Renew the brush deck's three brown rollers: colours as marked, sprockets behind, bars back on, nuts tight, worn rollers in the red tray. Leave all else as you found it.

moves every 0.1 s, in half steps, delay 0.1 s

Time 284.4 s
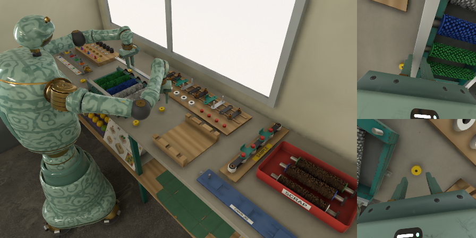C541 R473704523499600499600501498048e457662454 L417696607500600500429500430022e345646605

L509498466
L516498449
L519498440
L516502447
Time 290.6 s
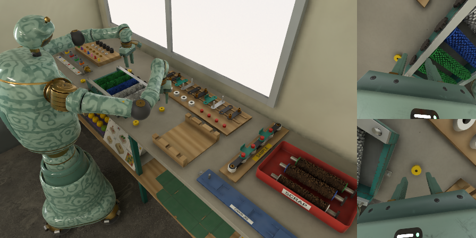C541 R473704523499600499600501498048e457662454 L414693616500600500473500404048e342646607

L467532584500436500500
L477548558500450500500
L490554526502470500500
L499540504502488500500
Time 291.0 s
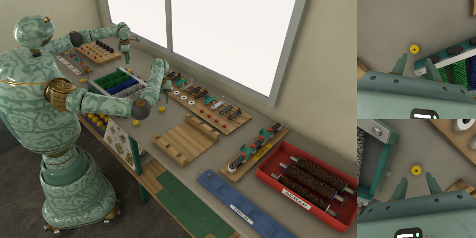C541 R473704523499600499600501498048e457662454 L407701631500600499515499401048e339652609

hold
L500500498500500500500
hold
hold
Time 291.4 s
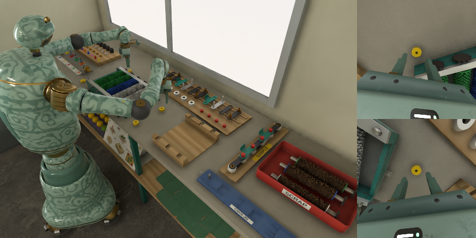C541 R473704523499600499600501498048e457662454 L407705632500600499518499402048e339653608

R498516500502500498500 L500516498502500500500
R498534502 L500534498
R498544500502500498500 L500542500
R498546500 L500542500
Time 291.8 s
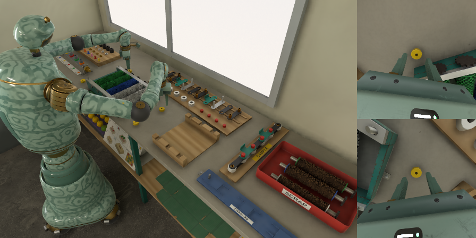C541 R473710523500600500600500498048e456666454 L408711632500600500518500402048e340656608

R498540500 L500538498
R498532500 L500530498
R498518498 L500518498
hold
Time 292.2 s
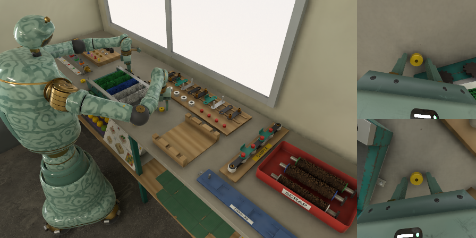C541 R473717524500600500600500498048e455670454 L408718631500600500518500402048e340660607

hold
R500498500500500500474 L498498500500500500475
hold
hold
